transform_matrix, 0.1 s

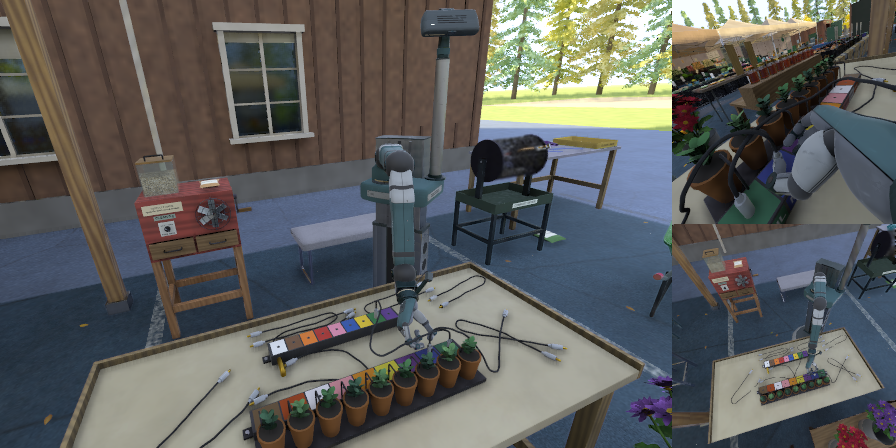R 649 404 66, 23 80 -56, 96 -28 0, 12, tips 17 28 106, 17 67 108, 6 44 74. Base. Camera 1363 613 712, -76 -53 -37, -55 83 -5
matrix: 0.155 0.960 0.233 0.649 0.535 -0.280 0.797 0.404 0.830 0.001 -0.558 0.066; gripper: 0.012; thumb: 0.017 0.028 0.106; index: 0.017 0.067 0.108; middle: 0.006 0.044 0.074
base: 0.000 0.000 0.000

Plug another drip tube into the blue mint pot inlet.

matrix: 0.151 0.962 0.226 0.653 0.537 -0.272 0.799 0.413 0.830 0.001 -0.558 0.062; gripper: 0.013; thumb: 0.017 0.027 0.107; index: 0.017 0.067 0.107
